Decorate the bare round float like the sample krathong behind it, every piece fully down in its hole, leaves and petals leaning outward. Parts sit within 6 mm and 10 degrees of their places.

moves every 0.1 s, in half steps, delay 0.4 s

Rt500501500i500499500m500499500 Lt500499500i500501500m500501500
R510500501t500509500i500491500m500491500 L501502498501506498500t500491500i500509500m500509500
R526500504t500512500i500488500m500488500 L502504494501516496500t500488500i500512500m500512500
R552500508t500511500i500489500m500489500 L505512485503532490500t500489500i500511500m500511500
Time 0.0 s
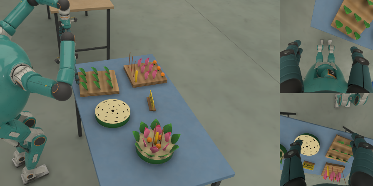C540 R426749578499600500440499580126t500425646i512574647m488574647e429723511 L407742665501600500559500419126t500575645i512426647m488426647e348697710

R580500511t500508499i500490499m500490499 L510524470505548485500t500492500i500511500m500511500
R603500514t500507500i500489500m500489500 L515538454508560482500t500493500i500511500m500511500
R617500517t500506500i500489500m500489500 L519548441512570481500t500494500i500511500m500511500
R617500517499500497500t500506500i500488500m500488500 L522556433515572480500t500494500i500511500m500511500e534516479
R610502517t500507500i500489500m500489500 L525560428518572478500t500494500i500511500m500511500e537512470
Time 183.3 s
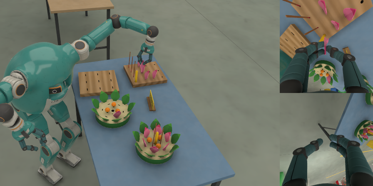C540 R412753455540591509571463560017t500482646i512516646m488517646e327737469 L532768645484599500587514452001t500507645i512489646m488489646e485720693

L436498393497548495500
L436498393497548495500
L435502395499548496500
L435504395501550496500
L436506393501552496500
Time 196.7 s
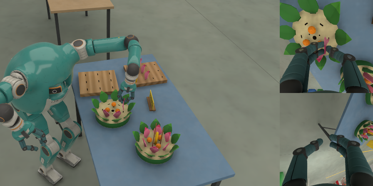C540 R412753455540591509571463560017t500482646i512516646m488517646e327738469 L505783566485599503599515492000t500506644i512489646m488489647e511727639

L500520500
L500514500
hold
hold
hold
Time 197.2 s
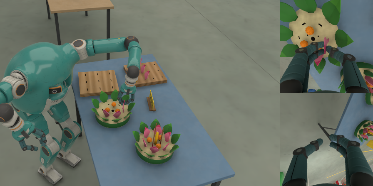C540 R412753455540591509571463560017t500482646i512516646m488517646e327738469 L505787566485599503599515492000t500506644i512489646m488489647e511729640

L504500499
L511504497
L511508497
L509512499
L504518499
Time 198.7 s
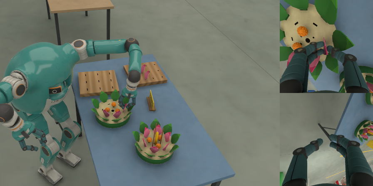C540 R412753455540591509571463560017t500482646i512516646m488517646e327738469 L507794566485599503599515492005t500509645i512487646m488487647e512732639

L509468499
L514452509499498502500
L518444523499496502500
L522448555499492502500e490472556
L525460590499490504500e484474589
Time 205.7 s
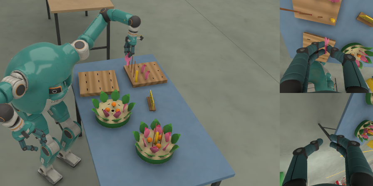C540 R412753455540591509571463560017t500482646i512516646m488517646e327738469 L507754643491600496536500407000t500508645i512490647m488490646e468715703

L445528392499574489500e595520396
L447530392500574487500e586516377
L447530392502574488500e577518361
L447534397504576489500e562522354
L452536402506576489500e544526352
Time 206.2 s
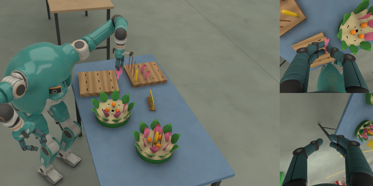C540 R412753455540591509571463560017t500482646i512516646m488517646e327737469 L492760612500600496469496405000t500508645i512490647m488490646e490720687

L455538412506576489500e524526361
L459538419506576489500e510524377
L469540440507568490500
L478542457507558492500
L488538477504538495500
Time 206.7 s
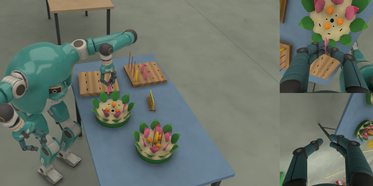C540 R412753455540591509571463560017t500482646i512516646m488517646e327737469 L478769584509600497414506449000t500508645i512490647m488490646e509725649

L496536492501520496500
L498522499
L500506500500502500500
L500500500
hold
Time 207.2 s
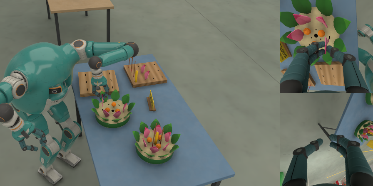C540 R412753455540591509571463560017t500482646i512516646m488517646e327738469 L471780569516599497401516505000t500508645i512490647m488490646e511732626

hold
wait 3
L500506500
L501512498
L501516498
L500516500
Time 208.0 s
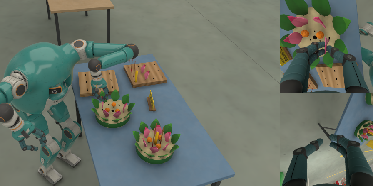C540 R412753455540591509571463560017t500482646i512516646m488517646e327738469 L471783568516599497402516508000t500508645i512490647m488490646e511734625

L500518500
L500520500
L500514500
hold
hold
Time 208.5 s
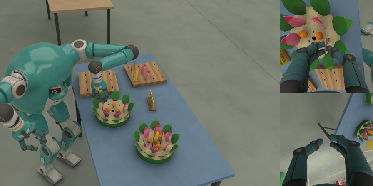C540 R412753455540591509571463560017t500482646i512516646m488517646e327738469 L471786568516599497402516508000t500508645i512490647m488490646e511736625

hold
L494502500
L489504503
L489508503
L491512501
L494518500
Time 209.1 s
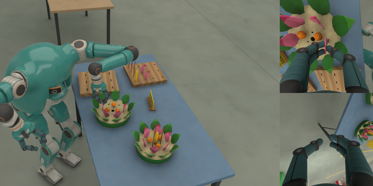C540 R412753455540591509571463560017t500482646i512516646m488517646e327738469 L471789568516599497402516508000t500508645i512490647m488490646e511738625

L498520499t500493497i500506498m500506498
L500514500t500498499i500502499m500502499
L500506500t500501500i500499500m500499500
Lt500502500i500498500m500498500
Lt500503500i500496500m500496500
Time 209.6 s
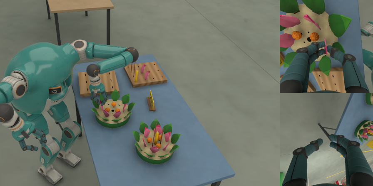C540 R412753455540591509571463560017t500482646i512516646m488517646e327738469 L469792569516599497402517508000t500508645i512490647m488490646e511740623

Lt500504500i500496500m500495500
Lt500507500i500495500m500494500
Lm500497500
hold
L498488499
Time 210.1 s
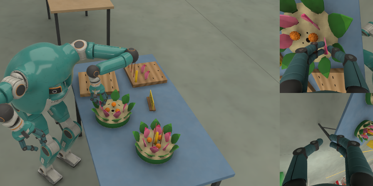C540 R412753455540591509571463560017t500482646i512516646m488517646e327738469 L469793569516599497402516508006t500511645i512488647m488487646e511741623

L493470502
L494458511499498502500e501470511
L503452522498496506500e502464534
L529458547499492510500
L553468576498490512500
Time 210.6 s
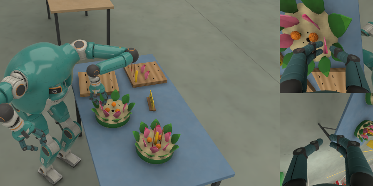C540 R412753455540591509571463560017t500482646i512516646m488517646e327738469 L468792569516599497402516508017t500517645i512483647m488483646e511740623

L569474594498490514500
L572476601498490512500
L574478602498490512500e438462673
L576480602499490510500e417452658
L578480603499490510500
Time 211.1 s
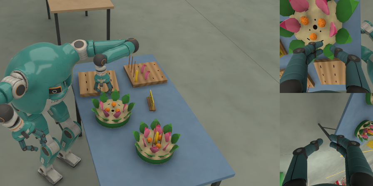C540 R412753455541591509571462560017t500482646i512516646m488517646e327738469 L475781581509600496400509502017t500517645i512483647m488483646e512733641

L576480602499492510500
L576480602499492510500
L578482603499492508500e423468555
L578486603501492509500
L578486603501492511500
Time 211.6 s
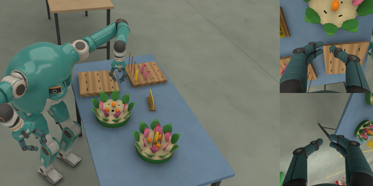C540 R412753455541591509571462560017t500482646i512516646m488517646e327738469 L495775610498600494400498493017t500517645i512483647m488483646e493723685

L578490603501492511500
L578492603501492509500
L578494603501492509500
L578498603501492511500
L576510602501492511500
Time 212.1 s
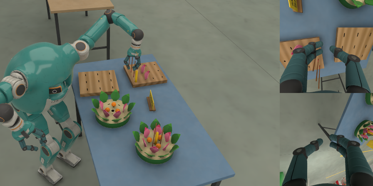C540 R412753455541591509571463560017t500482646i512516646m488517646e327738469 L514771636490599493402489485017t500517645i512483647m488483646e474714699

L573522599503490511500
L557542577503490511500
L536562552503492511500
L515562524
L503548505
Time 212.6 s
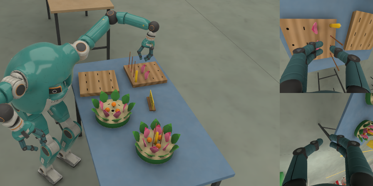C540 R412753455541591509571463560017t500482646i512516646m488517646e327738469 L534770665480598491405478477017t500517645i512483647m488483646e477715697

L496528499
L498512499
hold
hold
hold
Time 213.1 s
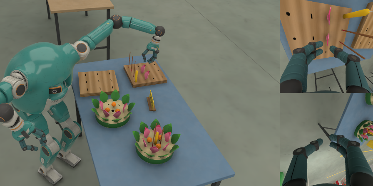C540 R412753455540591509571463560017t500482646i512516646m488517646e327738469 L542783677473596491408472472017t500517645i512483647m488483646e484721694

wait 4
L495512496
L489526494
L487538496
L487542496t500496500i500504500m500504500
L490534497i500505500
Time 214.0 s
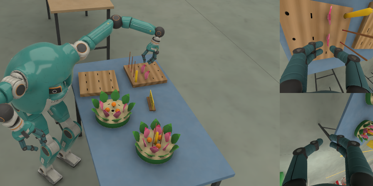C540 R412753455540591509571463560017t500482646i512516646m488517646e327738469 L542785677473596491408472472017t500517645i512483647m488483646e484721694

L494522498t500496500i500505500m500504500
L496512499t500496500i500505500m500505500
Lt500496500i500505500
L500502500t500496500i500505500m500505500
Lt500501500i500505500m500505500
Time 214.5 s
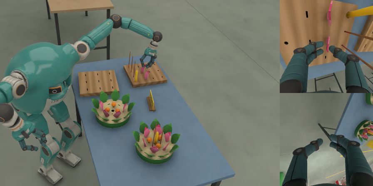C540 R412753455540591509571463560017t500482646i512516646m488517646e327738469 L539793676473596491408472472014t500516645i512485647m488485646e483720694

L500502500t500501500i500505500m500505500
Lt500498499i500501499m500500499
Lt500493498i500503498m500502498
Lt500489496i500505497m500504497
L500498500t500488496i500507497m500506498
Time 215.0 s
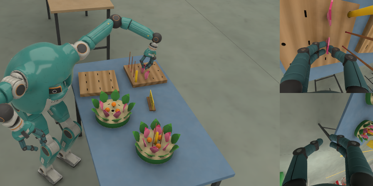C540 R412753455540591509571463560017t500482646i512516646m488517646e327738469 L538795676473596491408472472002t500511646i512493647m488492647e483720694

L502484501m500506498
L502466501i500507497
L502444501i500508496
L500428500m500507497
L496406492502496501500e489494507
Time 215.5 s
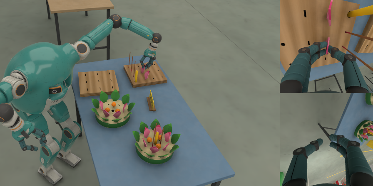C540 R412753455540591509571463560017t500482646i512516646m488517646e327738469 L538795676473596491408472472000t500509645i512495646m488494645e483720694

L490392478503490499500
L478402451503486497500
L464424423506482496500
L454450403506480496500
L448472393506478496500
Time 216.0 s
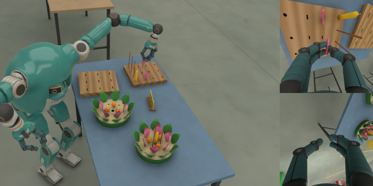C540 R412753455540591509571463560017t500482646i512516646m488517646e327737469 L538775674474596491409473469000t500508645i512495646m488494646e481718696

L448490387505478497500
L447500384503480497500
L447508384503480497500
L448514387501480496500
L448518387501480496500
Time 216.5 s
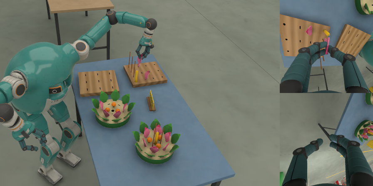C540 R412753455540591509571463560017t500482646i512516646m488517646e327737469 L528760651481598492415480452000t500508645i512495646m488494646e478715697

L448522389501480496500
L450526389502480494500
L450528389502478494500e564536426
L450534389502478494500e561532415
L452540394502478494500e555532407
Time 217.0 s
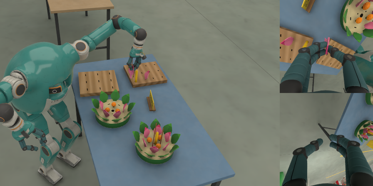C540 R412753455540591509571463560017t500482646i512516646m488517646e327737469 L514763619487599492424485437000t500508645i512495646m488494646e487720690

L459550411502476494500e542530415
L468556431501478496500e530528434
L481550460499486497500e516526463
L494538487
L500522500
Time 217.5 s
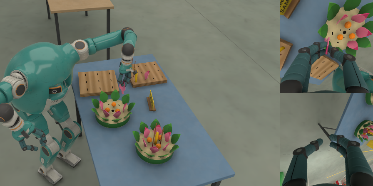C540 R412753455540591509571463560017t500482646i512516646m488517646e327737469 L501773589494600493437491423000t500508645i512495646m488494646e504729669

hold
hold
hold
hold
Lt500491495i500507497
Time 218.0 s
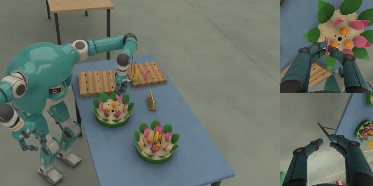C540 R412753455540591509571463560017t500482646i512516646m488517646e327738469 L498783582497600492443491418000t500508645i512495646m488494646e509735660

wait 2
L498508499
L496514499
L496518499
L499518497
L500520500
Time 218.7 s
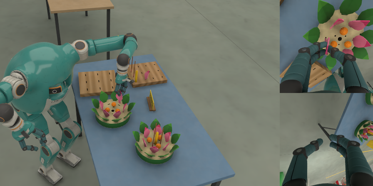C540 R412753455540591509571463560017t500482646i512516646m488517646e327738469 L498783582497600492443491418000t500508645i512495646m488494646e509735660

L500520500
L500512500
hold
hold
hold
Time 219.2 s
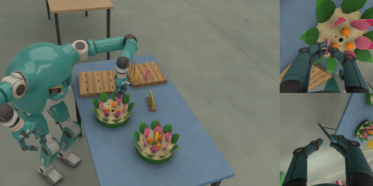C540 R412753455540591509571463560017t500482646i512516646m488517646e327738469 L497788582496600492443491418000t500508645i512495646m488494646e509737660

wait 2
L505504504
L508508507
L508512507
L507514504
L503514503
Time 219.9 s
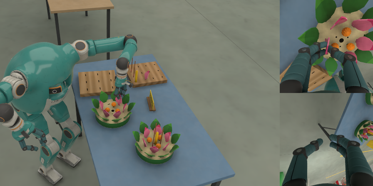C540 R412753455540591509571463560017t500482646i512516646m488517646e327738469 L497789581497600492443491418000t500508645i512495646m488494646e509738660

L500512500t500493497i500505498m500506497
L500508500t500498499i500502499m500502499
L500506500t500501500i500499500m500499500
Lt500502500i500498500m500498500
Lt500503500i500497500m500496500
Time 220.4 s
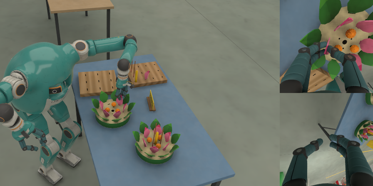C540 R412753455540591509571463560017t500482646i512516646m488517646e327738469 L499793583497600492443491418000t500508645i512495646m488494646e508739662

Lt500504500i500496500m500496500
Lt500507500i500492500m500492500
Li500492500m500493501
hold
L500498500
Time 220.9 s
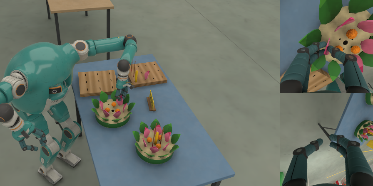C540 R412753455540591509571463560017t500482646i512516646m488517646e327738469 L499794583497600492443491418001t500511645i512493646m488492646e508739662

L501486503
L506470508m500499500
L513454519500504500500
L519444531499510502500
L538454557498518506500
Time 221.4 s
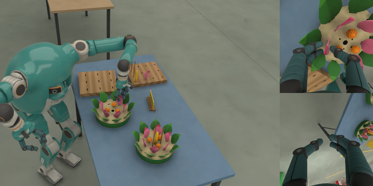C540 R412753455540591509571463560017t500482646i512516646m488517646e327738469 L499793583497600492443491418016t500517645i512484646m488484646e508739662

L559472584498524508500
L570488601498526508500
L572494603498526508500
L574498604498526508500
L573498606496524505500
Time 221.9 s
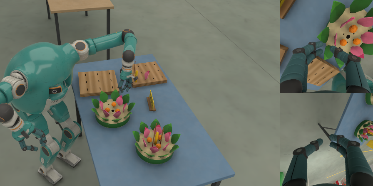C540 R412753455541591509571462560017t500482646i512516646m488517646e327738469 L505781593493599491436489424017t500517645i512484646m488484646e505733670

L573500606496524505500
L575502606496524505500
L574506604496524505500
L573506606496524505500
L569508600494526506500
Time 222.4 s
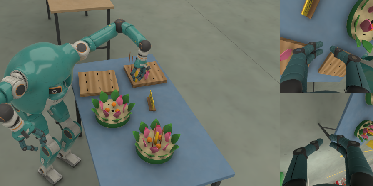C540 R412753455541591509571462560017t500482646i512516646m488517646e327738469 L525780622485598491421482441017t500517645i512484646m488484646e492725687

L563510590494528506500
L544518565496524505500
L522522535497516503500
L508516513500510500500
hold
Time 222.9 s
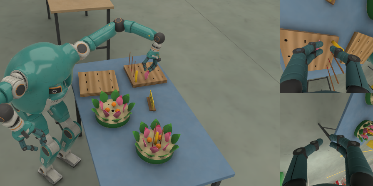C540 R412753455541591509571462560017t500482646i512516646m488517646e327738469 L543781651476597490412474461017t500517645i512484646m488484646e490724689

hold
hold
hold
L500500500
hold
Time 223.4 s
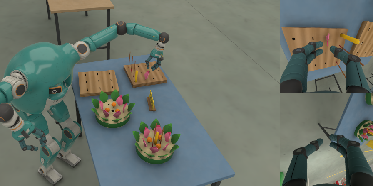C540 R412753455540591509571463560017t500482646i512516646m488517646e327738469 L548785658473596491408472472017t500517645i512484646m488484646e493728687

hold
L496514499
L491528495
L489540494
L487542496t500497500i500503500m500504500
L490534497t500496500i500504500
L494522498m500504500
L496512499t500496500i500504500m500505500
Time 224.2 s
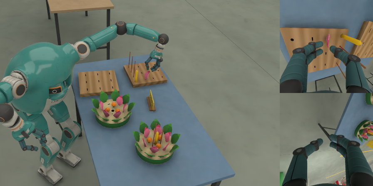C540 R412753455540591509571463560017t500482646i512516646m488517646e327738469 L547788658473596492408472471017t500517645i512484646m488484646e493728688

L498506499t500496500i500504500
Li500504500m500505500
L500502500t500501500i500504500m500505500
Li500504500m500505500
Li500504500m500504500
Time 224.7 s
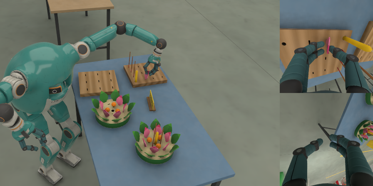C540 R412753455540591509571463560017t500482646i512516646m488517646e327738469 L545795657473596492408472472009t500514645i512487646m488487646e492728689

Lt500499500i500500499m500501500
Lt500495499i500502499m500502499
Lt500497500i500502500m500501500
Lt500499500i500499501
Lt500496498i500502499m500504498
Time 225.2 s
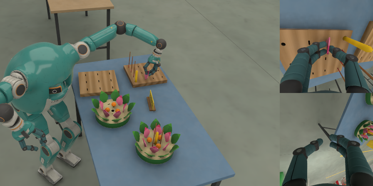C540 R412753455540591509571463560017t500482646i512516646m488517646e327738469 L545796657473596492408472472002t500513645i512493646m488494647e492728689

Lt500492496i500505497m500507496
Lt500491496i500506497m500508496
Lt500491496m500508497
hold
L500498500
L500488500
L502474501
L502458501
L502450501
L500454500
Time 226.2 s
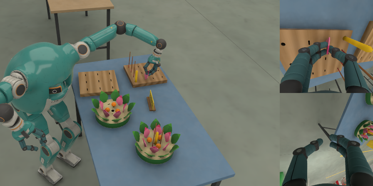C540 R412753455540591509571463560017t500482646i512516646m488517646e327738469 L545796657473596492408472472000t500510645i512496645m488497646e492728689

L500468500
L500484500
hold
hold
B500500501
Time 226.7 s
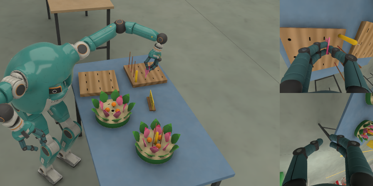C540 R412753455540591509571463560017t500482646i512516646m488517646e327737469 L545785657473596492408472471000t500510645i512496645m488497646e491726689

B501500509
B502501523
B504502540
B506503553
B507503563
L500500500 B507504567
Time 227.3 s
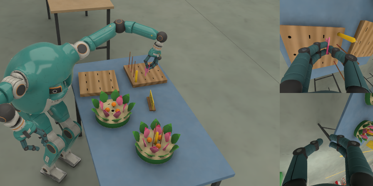C540 R415753455540591510570463561017t500482646i512516646m488517646e328738469 L544783660473596491409472470000t500510645i512496645m488497646e490726690

B506504567
B506503563
B505502554
B504502541
B502502526
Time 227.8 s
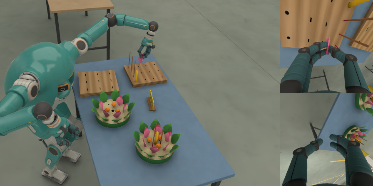C540 R446753465537591517557463573017t500482646i512516646m488517646e359737461 L534783690476596486416472453000t500510645i512496645m488497646e474726710

hold
hold
hold
hold
hold
